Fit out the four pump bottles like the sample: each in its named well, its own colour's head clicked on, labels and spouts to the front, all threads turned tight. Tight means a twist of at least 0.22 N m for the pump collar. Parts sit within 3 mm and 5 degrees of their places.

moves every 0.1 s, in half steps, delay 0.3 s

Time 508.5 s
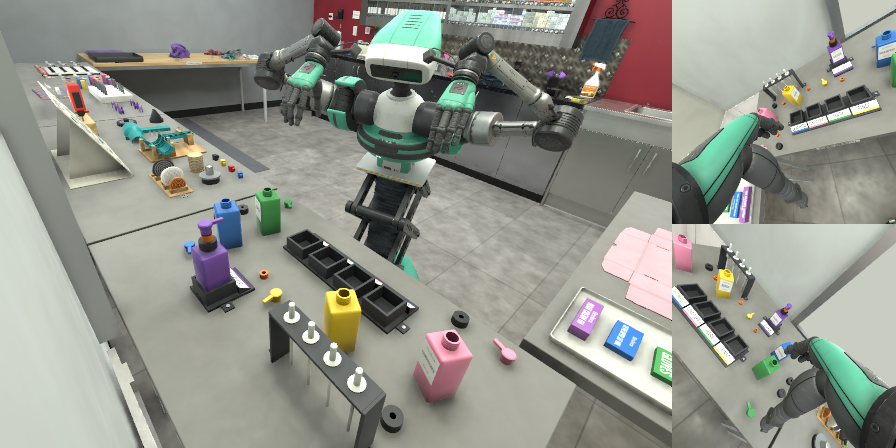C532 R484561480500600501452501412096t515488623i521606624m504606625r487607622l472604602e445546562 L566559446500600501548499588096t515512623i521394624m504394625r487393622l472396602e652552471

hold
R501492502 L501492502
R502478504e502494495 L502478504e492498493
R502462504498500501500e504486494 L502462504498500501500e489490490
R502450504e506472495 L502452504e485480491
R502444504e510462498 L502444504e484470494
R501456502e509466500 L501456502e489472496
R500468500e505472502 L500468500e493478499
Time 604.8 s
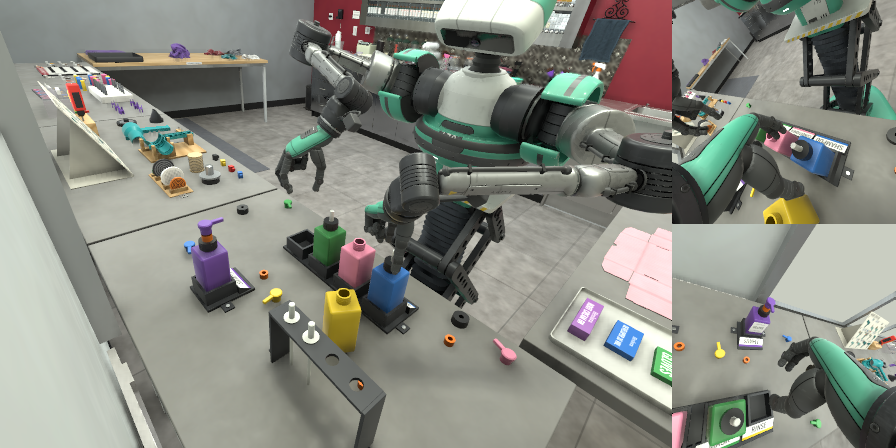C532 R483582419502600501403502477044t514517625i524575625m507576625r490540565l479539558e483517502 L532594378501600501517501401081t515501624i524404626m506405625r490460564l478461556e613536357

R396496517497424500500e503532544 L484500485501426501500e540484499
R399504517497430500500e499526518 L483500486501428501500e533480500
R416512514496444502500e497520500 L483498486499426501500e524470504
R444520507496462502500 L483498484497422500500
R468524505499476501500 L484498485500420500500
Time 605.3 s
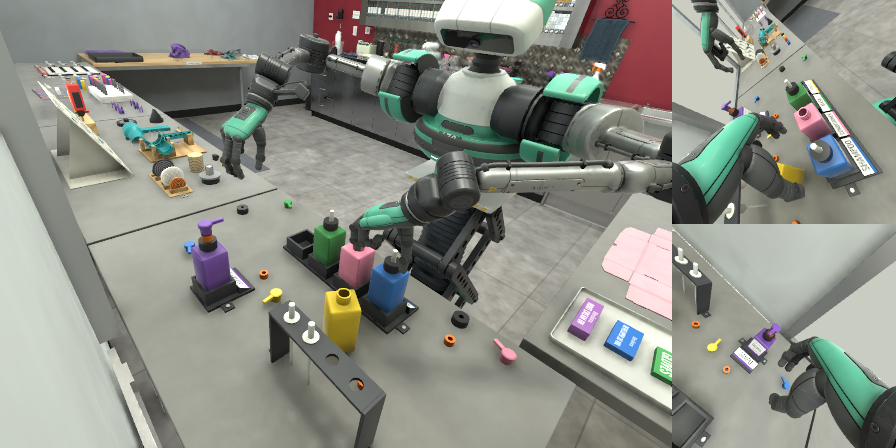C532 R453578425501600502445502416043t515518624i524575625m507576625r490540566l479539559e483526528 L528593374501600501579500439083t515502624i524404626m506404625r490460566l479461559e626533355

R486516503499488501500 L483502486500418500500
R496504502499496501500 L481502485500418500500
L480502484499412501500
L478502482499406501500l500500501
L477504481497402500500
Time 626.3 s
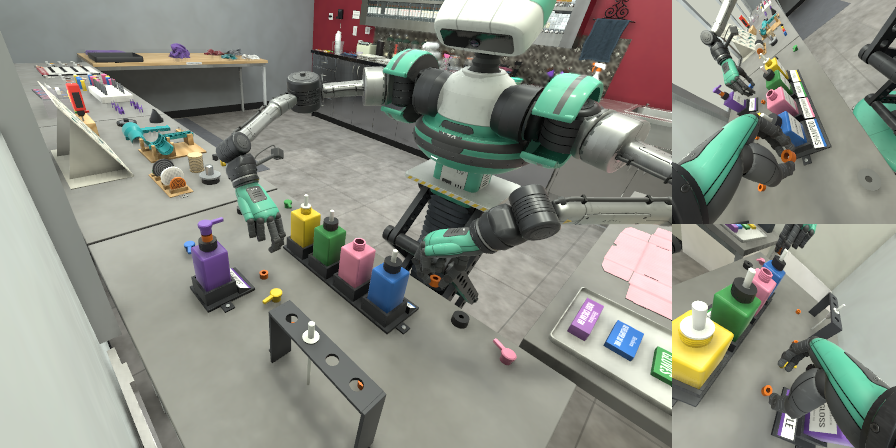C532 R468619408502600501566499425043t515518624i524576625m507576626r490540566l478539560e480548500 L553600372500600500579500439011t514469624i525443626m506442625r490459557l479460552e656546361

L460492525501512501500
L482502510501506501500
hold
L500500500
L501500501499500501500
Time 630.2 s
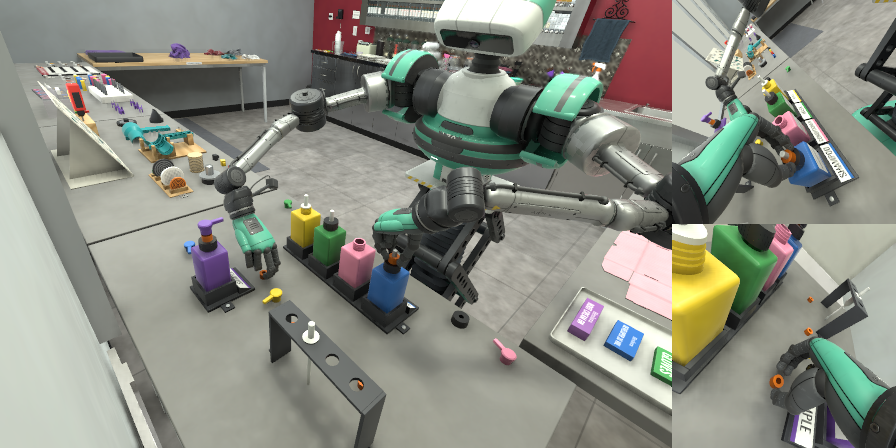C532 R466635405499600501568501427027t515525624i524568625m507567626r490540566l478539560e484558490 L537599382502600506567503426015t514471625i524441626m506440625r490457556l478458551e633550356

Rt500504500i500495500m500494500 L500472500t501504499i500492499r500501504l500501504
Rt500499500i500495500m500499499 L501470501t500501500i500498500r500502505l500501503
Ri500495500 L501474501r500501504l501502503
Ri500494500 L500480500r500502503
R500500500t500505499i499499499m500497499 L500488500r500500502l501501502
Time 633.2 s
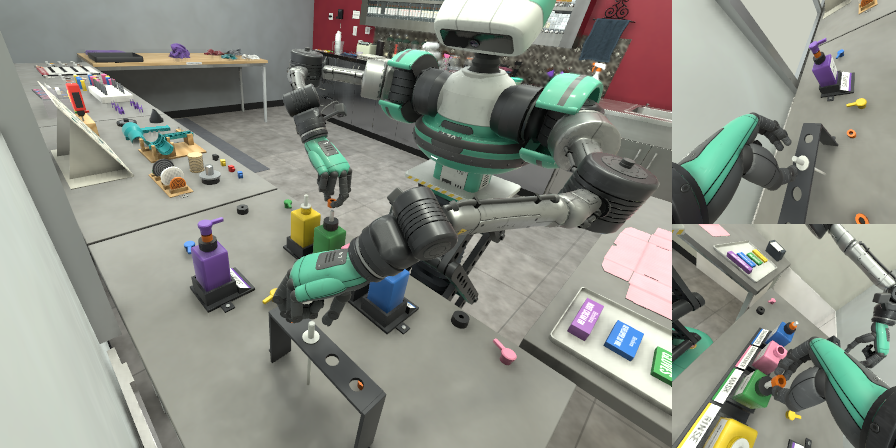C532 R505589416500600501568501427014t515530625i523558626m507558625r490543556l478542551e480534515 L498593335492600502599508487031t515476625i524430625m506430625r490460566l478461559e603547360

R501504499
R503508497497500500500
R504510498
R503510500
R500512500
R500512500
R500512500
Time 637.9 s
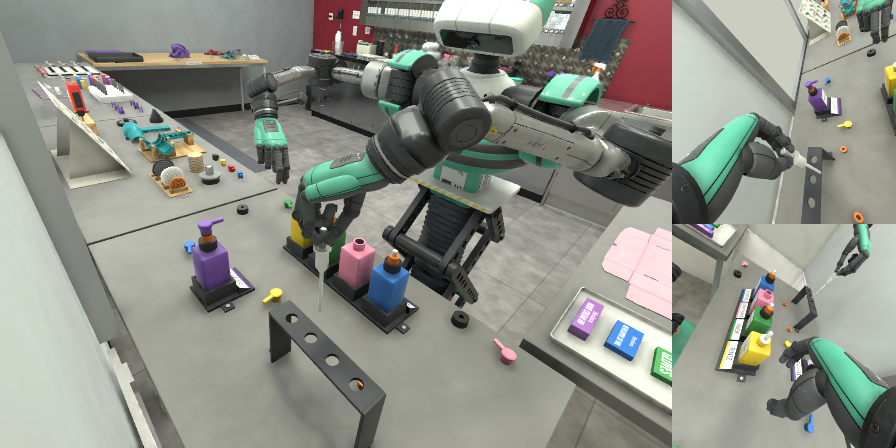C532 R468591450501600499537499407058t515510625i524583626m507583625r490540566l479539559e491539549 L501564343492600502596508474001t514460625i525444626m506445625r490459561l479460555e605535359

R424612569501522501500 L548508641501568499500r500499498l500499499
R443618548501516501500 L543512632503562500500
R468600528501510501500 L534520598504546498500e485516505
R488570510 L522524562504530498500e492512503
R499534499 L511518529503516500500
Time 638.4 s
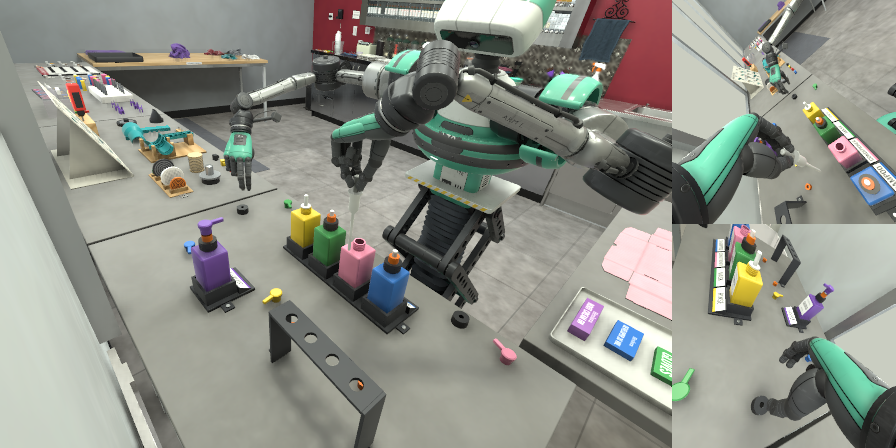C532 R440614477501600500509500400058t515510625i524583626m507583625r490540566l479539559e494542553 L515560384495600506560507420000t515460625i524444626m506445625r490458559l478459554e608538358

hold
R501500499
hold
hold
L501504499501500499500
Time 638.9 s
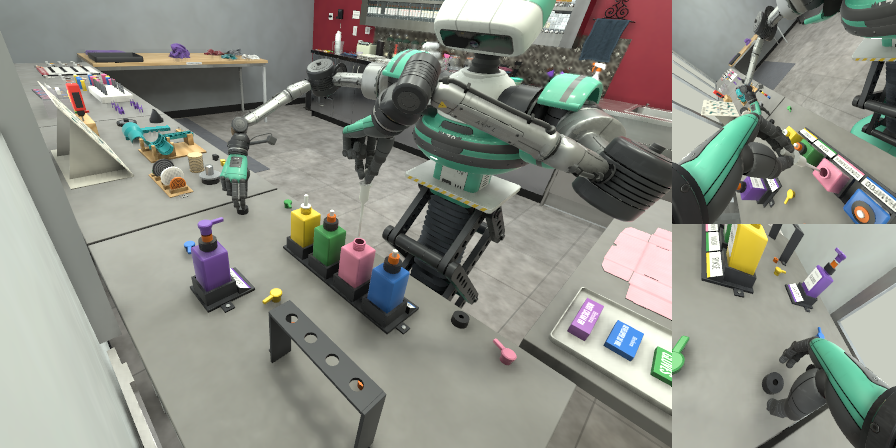C532 R435630481501600501505501400058t515510625i524583626m507583625r490540566l479539559e491545549 L520564398497600508538509408000t515460625i524444626m506445625r490458558l478459553e606541358

L503510497
L503510497503500500500
L503512497
L504524498
L503542500
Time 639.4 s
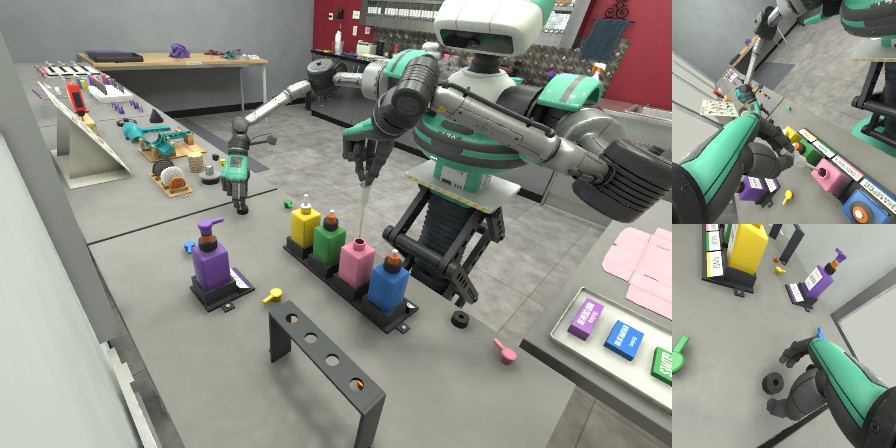C532 R435630481500600501505501400058t515510625i524583626m507583625r490540566l479539559e491545549 L520565398498600509538509408000t515460625i524444626m506445625r490458558l478459553e607541358

L500560500
L500570500
L500572500e508524500
L500566500
L500552500
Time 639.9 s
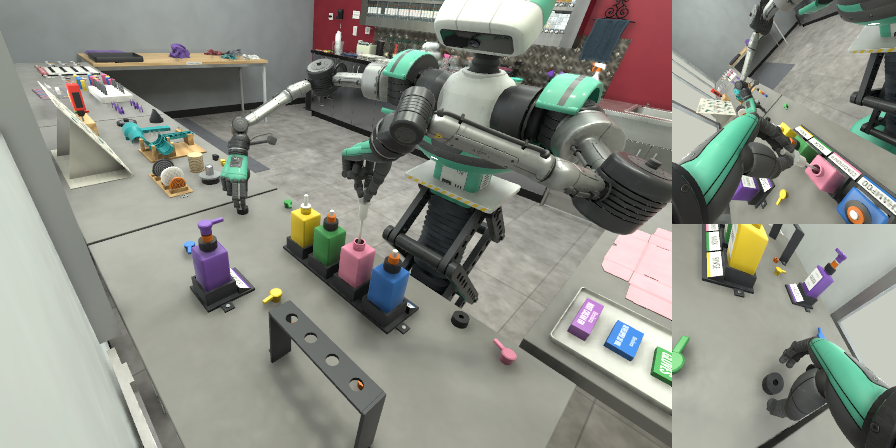C532 R435630481500600501505501400058t515510625i524583626m507583625r490540566l479539559e491545549 L521576398497599510538510408000t515460625i524444626m506445625r490458558l478459553e608546358

R500498500 L501542501
L500536500
L500534500
L500530500
L503526500
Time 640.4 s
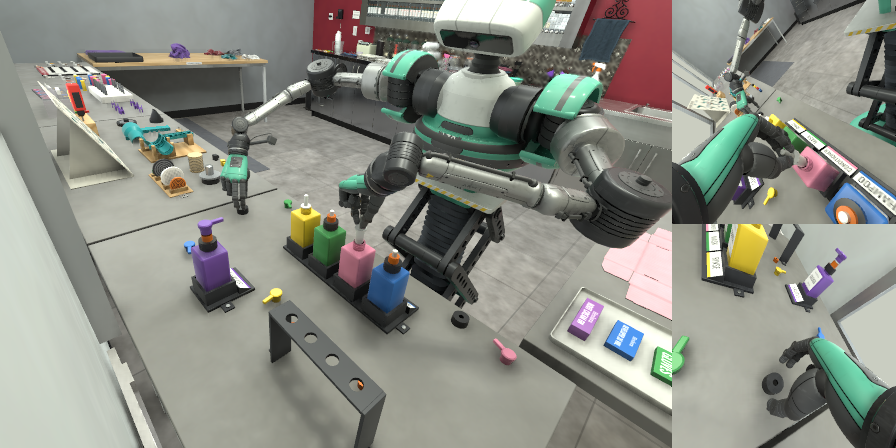C532 R435630481500600501505501400058t515510625i524583626m507583625r490540566l479539559e491545549 L521591398497599510538510408000t515460625i524444626m506445625r490458558l478459553e610552358

L500518500
L500512500
L500506500
hold
hold
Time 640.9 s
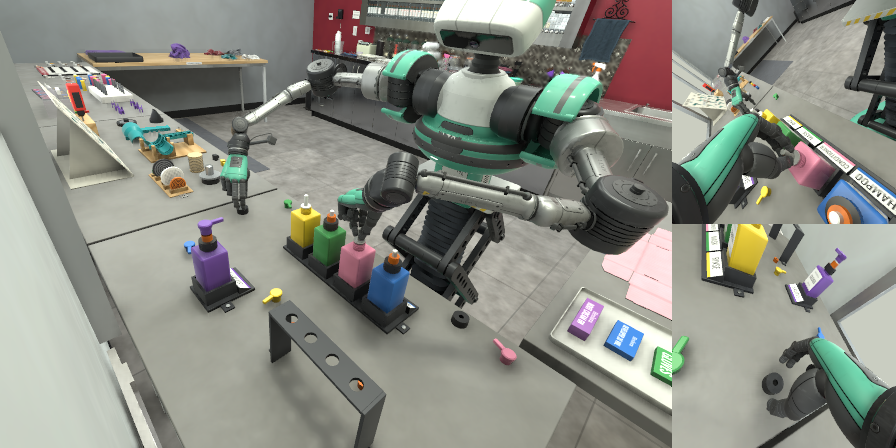C532 R435630481500600501505501400058t515510625i524583626m507583625r490540566l479539559e491545549 L521598398497599510538510408000t515460625i524444626m506445625r490458558l478459553e610556359

R499508499t500506500i500495500m500495500 Lt501496499i499503499m500501500
R499514499 Lt500501500i500501500m500501500
R499520499t500506500i500495500m500495500e494496489 L500502500i500499500m500499500
R499522499t500504500i500495500m500495500e493498487 Lt500502500i500498500m500498500
R497518500501500501500t500504500i500495500m500495500 L500498500t500502500i500497500m500497500
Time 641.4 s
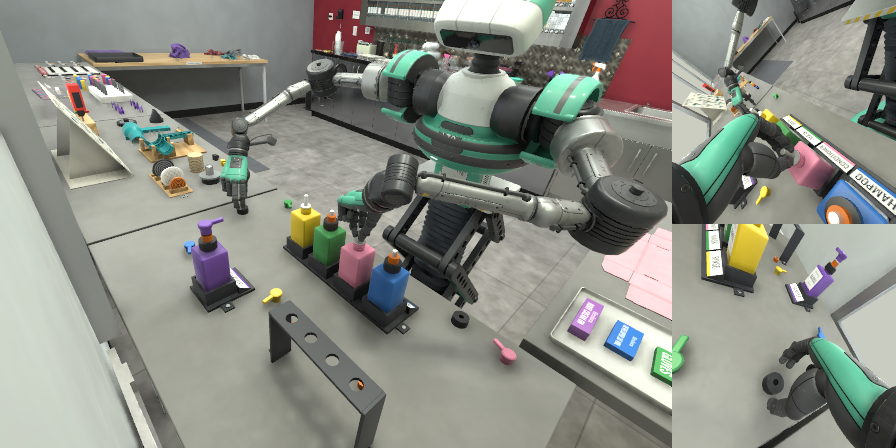C532 R435631481500600501505501400053t515513625i524581626m507581625r490540566l479539559e491545549 L521598398497599510538510408001t514461625i524444626m506445625r490458558l478459553e610556359

R500516500t500504500i500494500m500495500 L500492500t500503500i500497500m500496500
R499508499t500504500i500494500m500495500 L500478500t500508500i500493500m500491500r500500502l500501502
Rt500505500i500494500m500495500 L501470501t501509499r500500503l500502503
Rt500505500i500494500m500495500 L501464501r500502506l500501502
Rt500505500i500494500m500495500 L500464500l500500502
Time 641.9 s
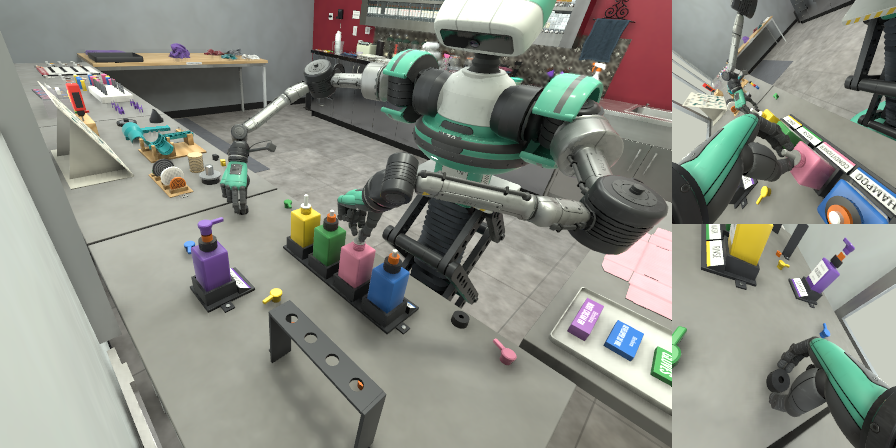C532 R435635480500600502505502400038t515520625i524573626m507573625r490540566l479539559e490546546 L521597398497599510538510408008t514464625i524440626m506441625r490458558l478459553e610556359

Rt500500499i500499500m500498500 L500470500t500501500e497482497
R500500500t501509498i499496499m499497499r500500499 L500478500i499500499r500500502l500500502
Rt501518496i499493498m499494498r500500497l501501498
Rt502523494i499489497m499491497 L500496500l500500502
Rm500491496r500500497l501501497 Ll501501502
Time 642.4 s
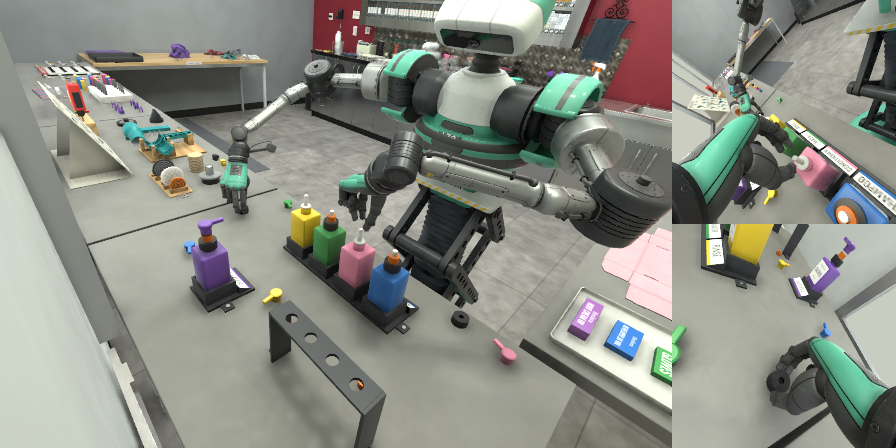C532 R435636481500600502505502400031t515522625i524568626m507568626r490540566l479539559e490546546 L521589398497599510538510408022t515472624i524435626m506435625r490460565l478460557e610552358

Rt501514497i499492498m500494498r500500497
R501494499r500500497l500500498 L506498500500498500500t500503500i500496500m500497500
R504468498500498500500r500500497l500500498 L527494492499490499500t500509500i500491500m500491500
R510436493500494500500r500500497l500500498 L557492480497480497500t500514500i500486500m500486500
R533408474500482500500 L599510467498468496500t500514500i500486500m500486500
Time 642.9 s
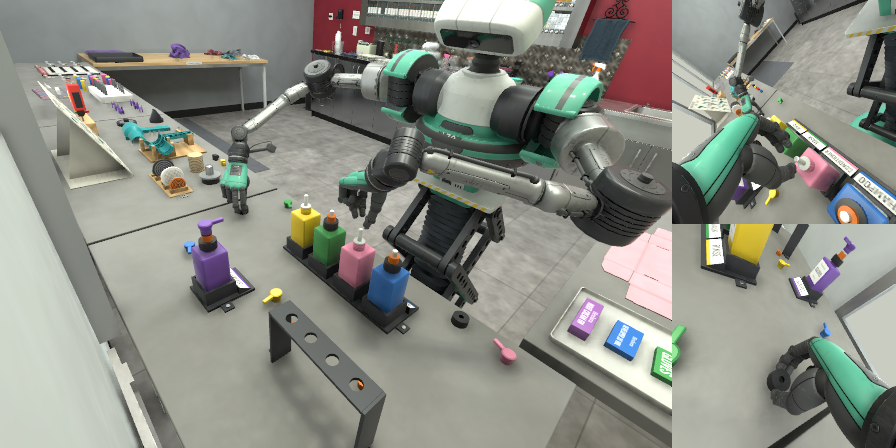C532 R435636481500600502505502400028t515524624i524568626m506567625r490540562l479540556e490546546 L521588398497599510538510408022t515472624i523435625m506434625r490460566l479461560e610551358

R558390453500470500500r500501497l500501498 L630534458497458494500
R577392435500460500500t502515496i499491497 L643558453496454496500e683486519
R587402425500452500500t502518495i498490497m500493497 L640570454496454496500e677472540
R594416418501446499500t502520495i498489497m500492497r499501499l500501499 L633584455496456496500
R598426417500444497500 L622596458496458496500
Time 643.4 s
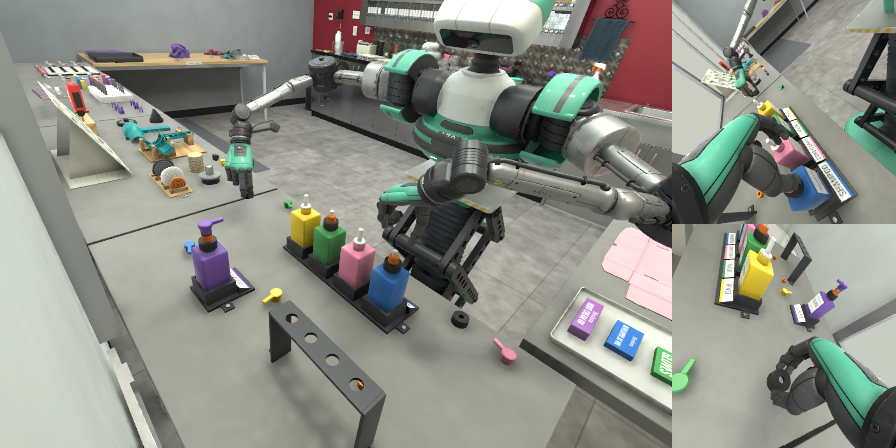C532 R443615473500600501520501402028t515524624i524568626m506567625r491541558l479540552e492542551 L543592390498600506562506422056t515489624i523418625m506418625r490460566l479461560e634550356

R602434412500442497500r499501499 L602610464496464496500
R604438411499442499500r500502499e465478432 L583614471497472497500
R602450409500442500500t502517495i499490497m500493497e465474418 L552596483497484497500
R595462414500444500500t501515497i499491498m500494498e468482409 L524566492
R575482436500458497500t501514497e478490427 L506534497499498499500
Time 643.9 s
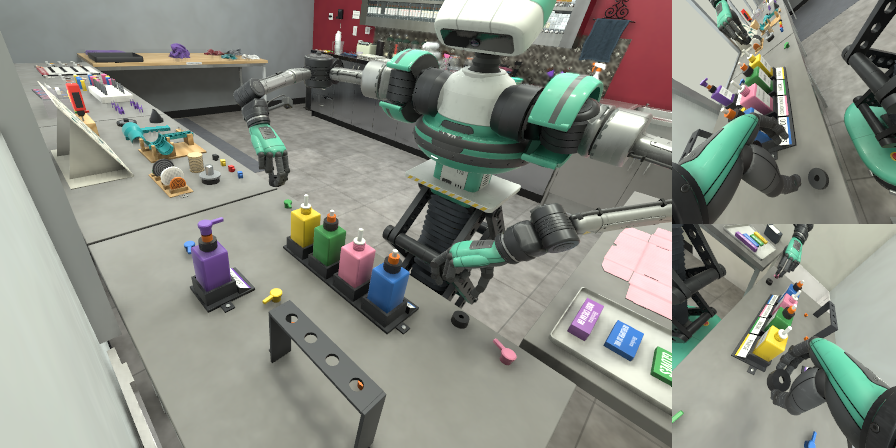C532 R469594451499600501565501424028t515524624i524568626m506567625r490542556l478542551e488539543 L575617380500600502586501450057t515489624i523417625m506417625r490460566l479461560e672543370

R547498459500474497500t502516496
R522504482499488499500t502519495i499490497m500493497
R507504496499496499500t502515497i499492498m500495498
hold
hold
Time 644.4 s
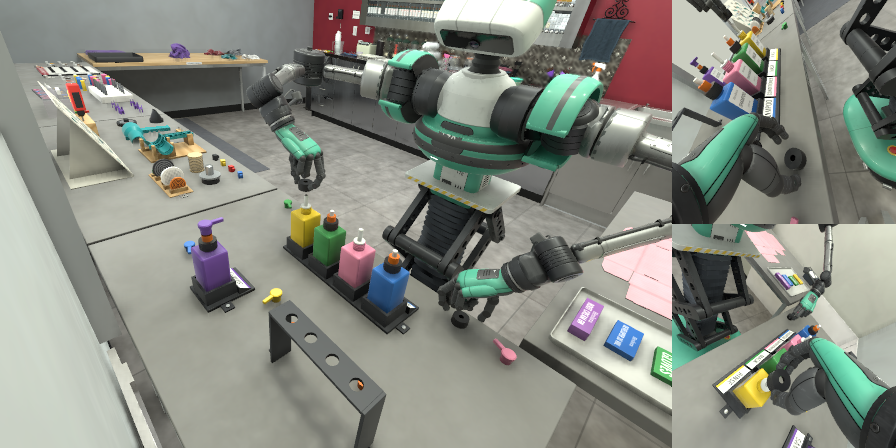C532 R487588434499600501588501453028t515524624i524567626m506567625r490543556l478542551e481535524 L580630378501600501589500454057t515489624i523417625m506417625r490460566l479461560e674543371

R500500500
L500500500
hold
hold
R500502500
R500506497503500500500
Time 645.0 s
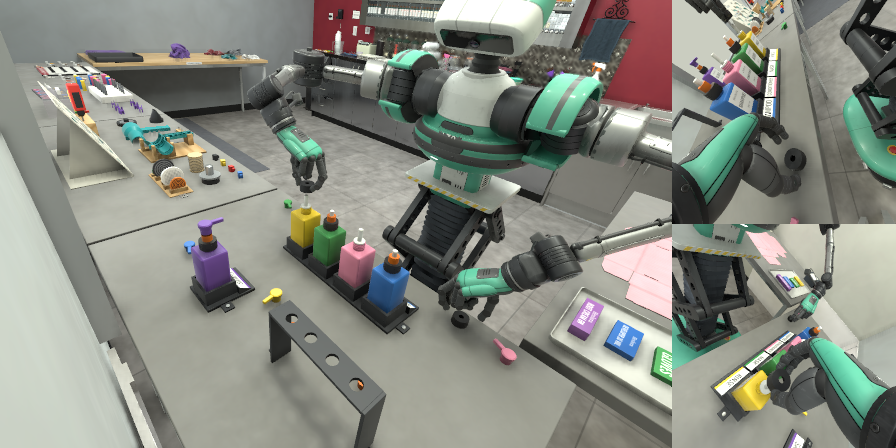C532 R488589433500600501589500454029t515524625i524568626m507568625r490543556l478542551e481535523 L580629378501600501589500454057t515489624i523417625m506417625r490460566l479461560e674543371

R498510496506500500500
R498510496506500500500
R500510497
R499510499
R499512501
R500512500
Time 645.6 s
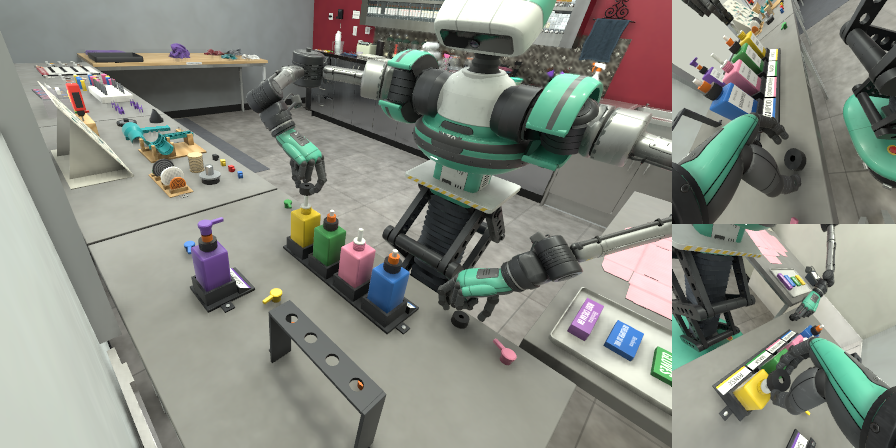C532 R488590433500600503589501454029t515524625i524568626m507568625r490543556l478542551e480535521 L580629378501600501589500454057t515489624i523417625m506417625r490460566l479461560e674543371

R500510500
R500510500
R500512500
R501512501
R501510501
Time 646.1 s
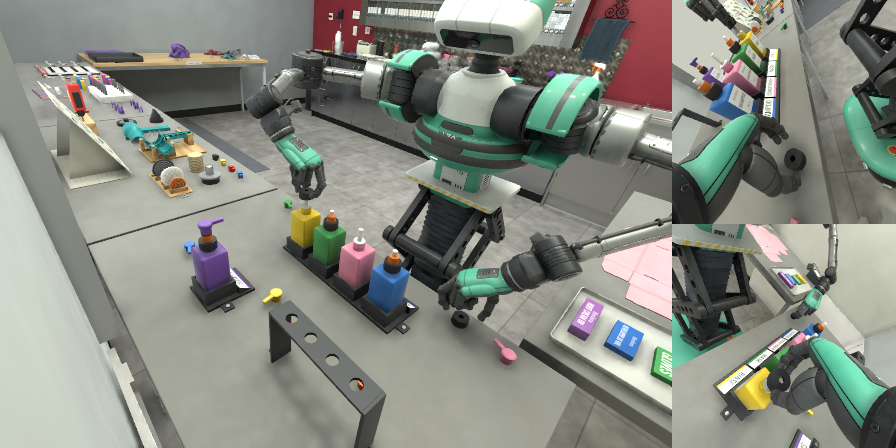C532 R488593433500600504589502454029t515524625i524568626m507568625r490543556l478542551e480536520 L580629378501600501589500454057t515489624i523417625m506417625r490460566l479461560e674543371

R500510500
R500510500
R500510500
R500510500
R500512500
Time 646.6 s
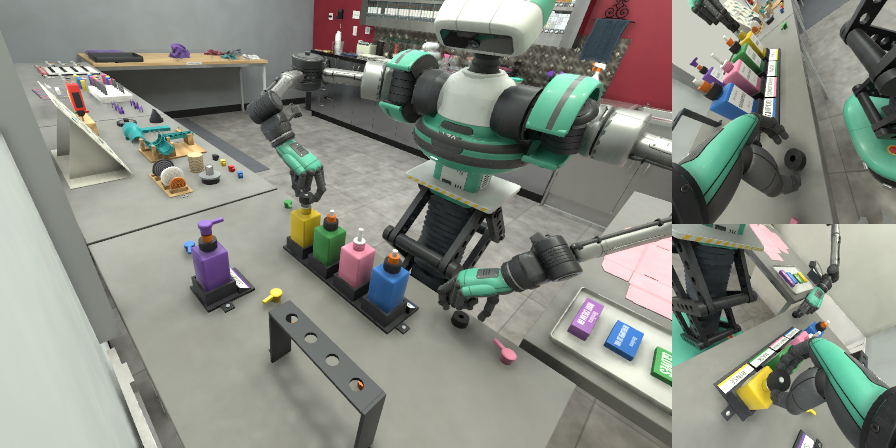C532 R488596433500600504589502454029t515524625i524568626m507568625r490543556l478542551e480537520 L580629378501600501589500454057t515489624i523417625m506417625r490460566l479461560e674543371

R501512501
R501512501
R500510500
hold
R500500500t502516496i498491497
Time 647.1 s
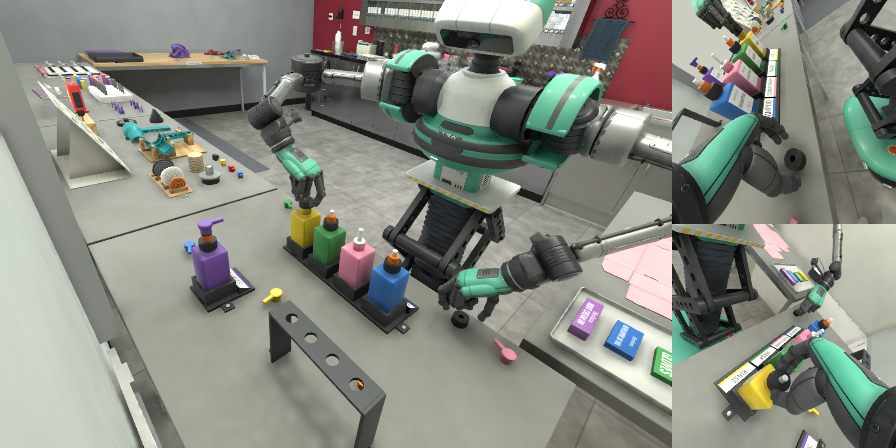C532 R488600433500600504589502454029t515524625i524568626m507568625r490543556l478542551e480539520 L580629378501600501589500454057t515489624i523417625m506417625r490460566l479461560e674543371

Rt501515496
hold
Ri499491498
L500502500t500494500i500505500m500505500
L500510497
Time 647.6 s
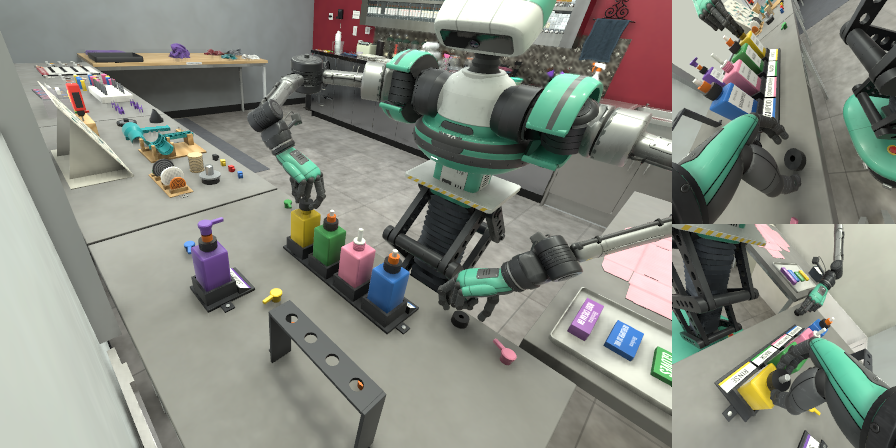C532 R488601433500600504589502454028t515524625i523568625m507567625r490543556l478542551e480539520 L580629378501600501589500454057t515489624i523417625m506417625r490460566l479461560e674543371

L498516496t500494500i500505500m500505500
L499520499t500496500i500505500m500505500
L500522500t500496500i500505500m500505500
L500518500t500496500i500504500m500505500
L500512500t500496500i500504500m500505500
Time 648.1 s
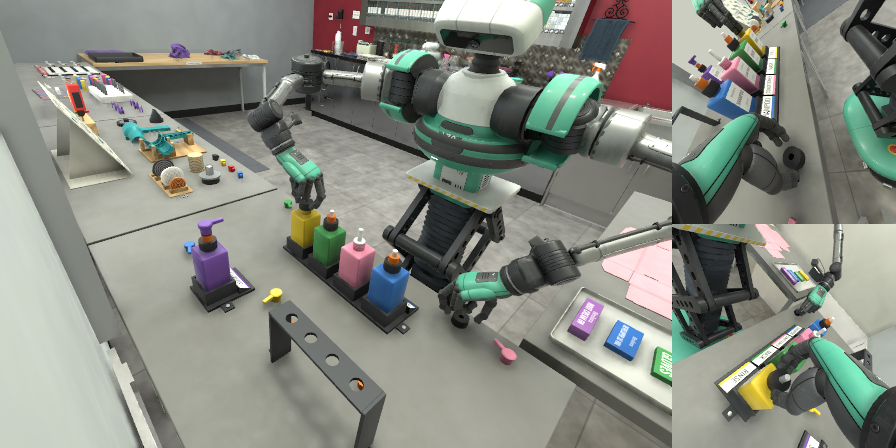C532 R488601433500600504589502454029t515524624i524568625m507568625r490543556l478542551e480539520 L580631377501600501589500454047t515484624i523422625m506422625r490460566l479461560e674544371

L500506500t500496500i500504500m500505500
Lt500496500i500504500m500505500
Lt500496500i500504500m500505500
Lt500501500i500504500m500505500
Lt500496499i500501500m500501499
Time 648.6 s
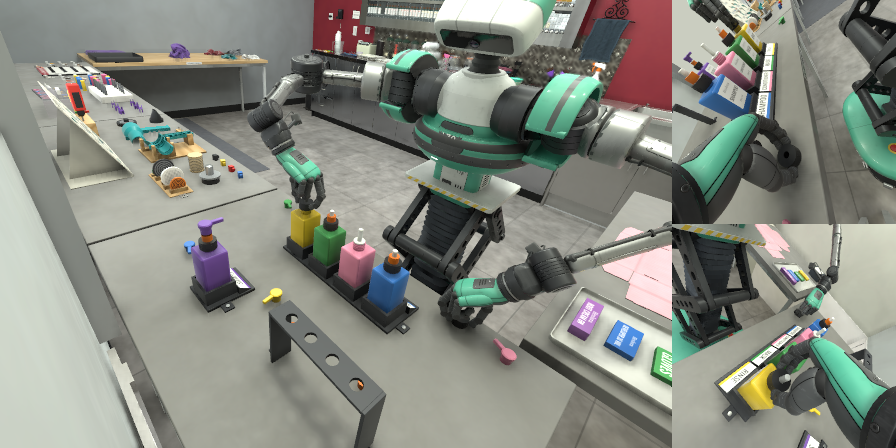C532 R488601433500600504589501454029t515524624i524568625m507568625r490543556l478542551e480539520 L580636377501600501589500454032t515478624i523429625m506431625r490460566l479461560e672545370

L500500500t501487497i500503499m500503498r500500498l500499498
Lt502479495i499506498m500506497r500500497l501500497
Lt502480495i499508498m500509497l501500497
L499486501t501481495i499510498m500510497r500500497l501500497
L499456501r500500497
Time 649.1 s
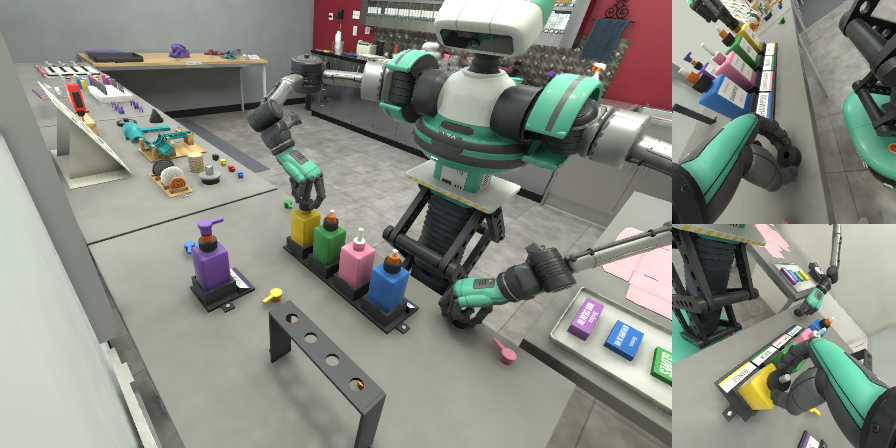C532 R488601433500600504589501454029t515524624i524568625m507568625r490543556l478542551e480539520 L580636377501600501589500454029t515476624i524431625m506433625r490460565l479461558e672545370

L491418497499494501500l500500498
L479382494499484501500r499500497l500500498
L460366490500470500500
L436368486501452499500r500499497l500499498
L419386487501438499500
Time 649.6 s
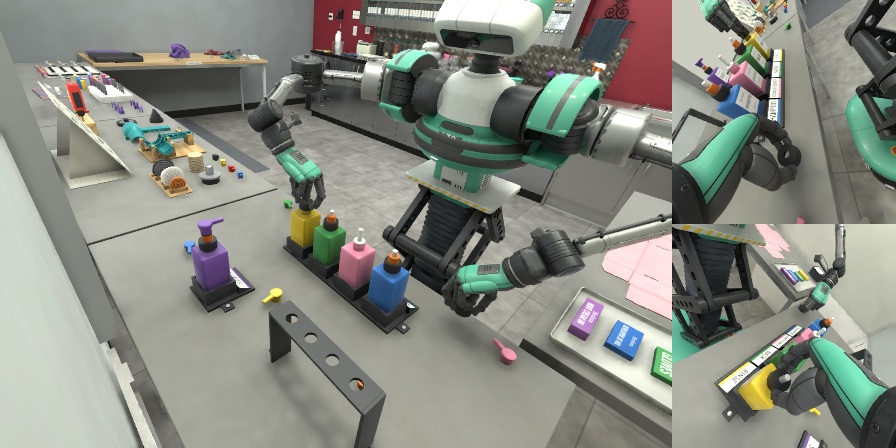C532 R488601433500600504589501454029t515524624i524568625m507568625r490543556l478542551e480539520 L579627377500600500590500456027t515475624i524431625m507433625r491460561l479461555e675542372

L413412493500430500500
L414430498500428500500t502481495r499499499l500499499e422522449
L410444508500422500500
L404456520499416501500
L401468535499410501500r500499499l500499499
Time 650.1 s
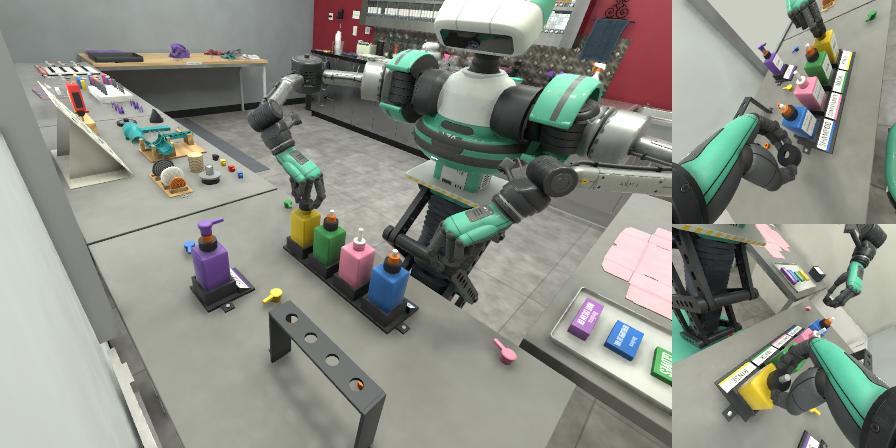C532 R488601433500600504589502454029t515524624i524568625m507568625r490543556l478542551e480539520 L562596374501600500600499499027t515475624i524431625m507433625r490459558l479460552e670542368

L402478551500406500500e290508472
L406490568500404500500e276472501
L412504582499404499500e280452535
L426516584499414499500e309452559
Rt502516496i499490498 L450522565497438500500e370464559
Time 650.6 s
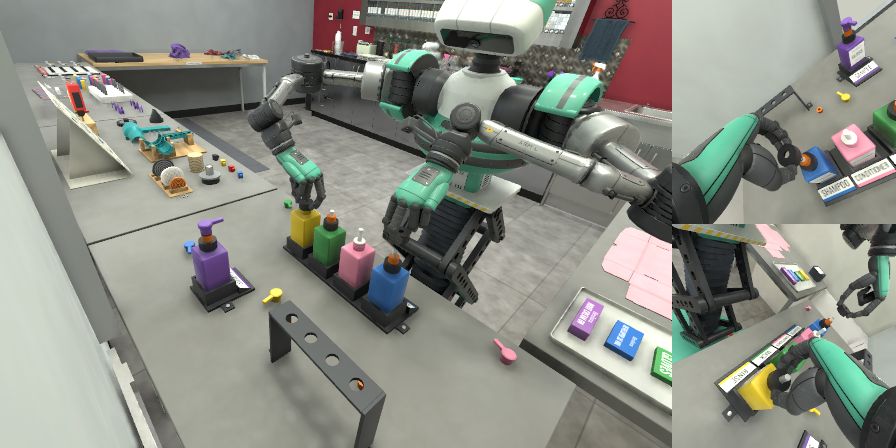C532 R488601433500600504589502454029t515524624i524568625m507568625r490543556l478542551e480539520 L535584383500600502566498575027t515475624i524431625m507433625r490458556l478458551e630548355

Rt501514497i499491498m500495499 L474524539497464500500e429482540
Rt502516496i498490497m500494499 L491512516500484500500e467492521
Rt501514497m500495499 L499504504
Ri498491498
Rt502517496i499490498m499494498
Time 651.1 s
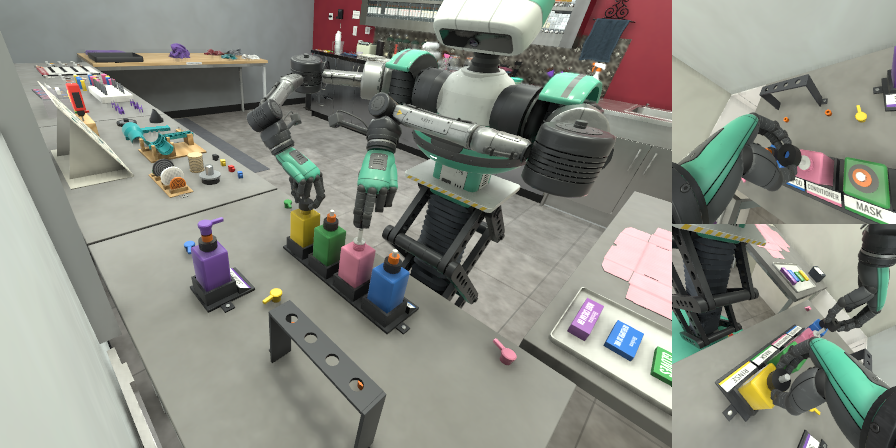C532 R488601433500600504589501454029t515524624i524568626m507568625r490543556l478542551e480539520 L521588399501600500514500599027t515475624i524431625m507433625r490458556l478458551e589538367

hold
Ri499490497
hold
Rt502515497i499491498m500495499
hold
hold
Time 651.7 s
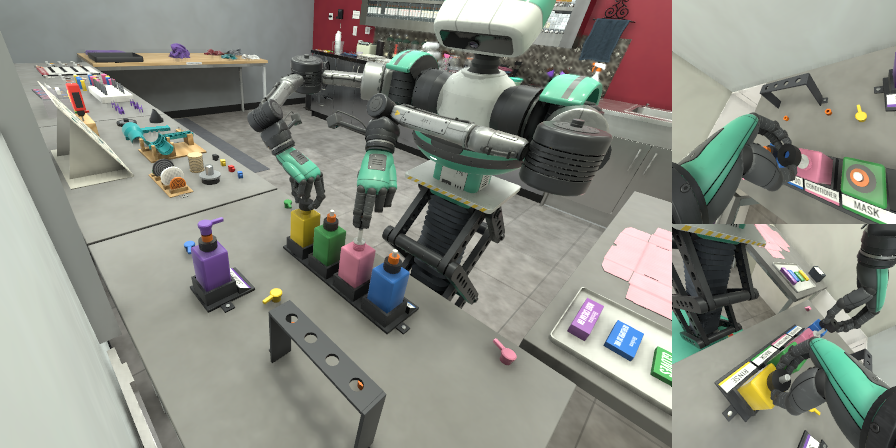C532 R488601433500600504589501454028t515524624i524567625m506567625r490543556l478542551e480539520 L521589399501600501514499599027t515475624i524431625m507433625r490458556l478458551e587538367

L500500497
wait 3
L501502501
L501506501499500501500
L501510501497500503500e497494503
L503512500496500502500e497490503
L503510500t503481495i498510497r500499499e497492503
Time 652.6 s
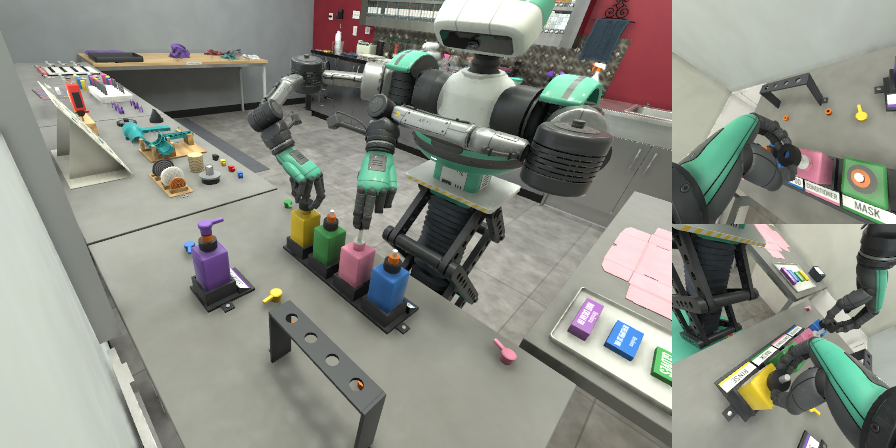C532 R488601433500600504589501454028t515524625i524568626m506567625r490543556l478542551e480539520 L521589399500600501514499599027t515475624i524431625m507433625r490458556l478458551e588538367

L501510501499500501500e499496501
L500510500e499496501
L500512500e499496501
L500512500e499498501
L500510500e499498501
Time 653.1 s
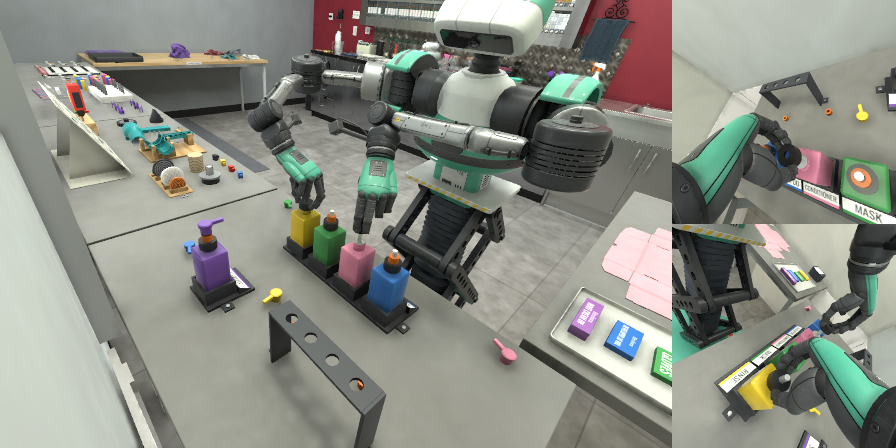C532 R488601433500600504589501454028t515524625i524568626m506567625r490543556l478542551e480539520 L521592399499600498514502599027t516475624i524431625m507433625r490457556l478458551e587537367

L500510500e499498501
L501512501e499498501
L501512501e499496501
L500510500e499496501
L500510500e500498500
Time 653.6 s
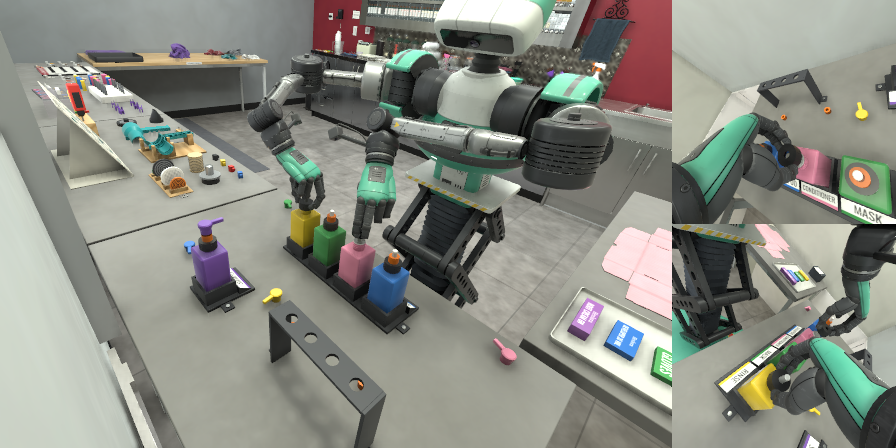C532 R488601433500600504589501454028t515524625i524568626m506567625r490543556l478542551e480539520 L521595399499600498514502599027t517475624i524431625m507434625r490457555l478458551e587536368

L500510500t500481495e500498500
L500512500e500498500
L500512500e499496501
L500510500e499496501
L500510500e497500500
